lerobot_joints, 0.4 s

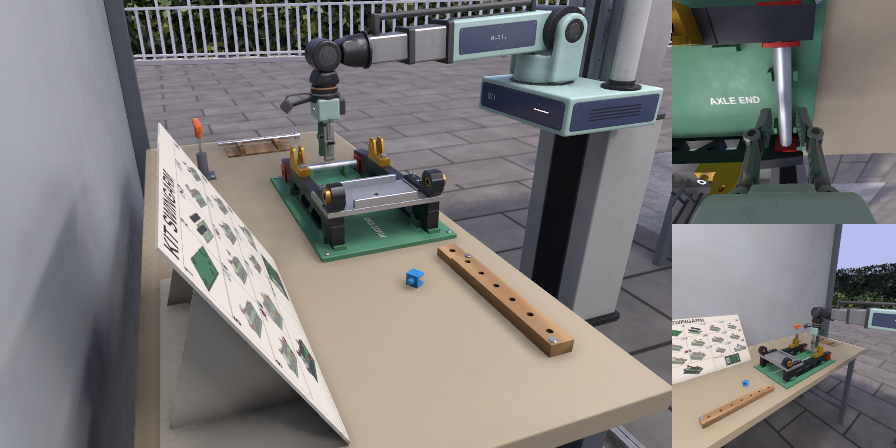R joints 0 87 76 76 0 -88 0, 660 -5 876, -1 0 -100, -1 -100 1, 32. Torso joints 642. Base. Camera 1015 1127 1237, -28 -86 -43, -95 33 -3
{"j1.pos": 0.4, "j2.pos": 87.4, "j3.pos": 75.8, "j4.pos": 75.8, "j5.pos": -0.3, "j6.pos": -87.7, "j7.pos": 0.3, "grip.pos": 33, "t1.pos": 641.6, "forward.pos": 0.0, "left.pos": 0.0, "turn_left.pos": 0.0}

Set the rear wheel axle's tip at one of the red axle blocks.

{"j1.pos": 0.4, "j2.pos": 88.4, "j3.pos": 75.7, "j4.pos": 75.7, "j5.pos": -0.3, "j6.pos": -88.7, "j7.pos": 0.3, "grip.pos": 33, "t1.pos": 641.5, "forward.pos": 0.0, "left.pos": 0.0, "turn_left.pos": 0.0}
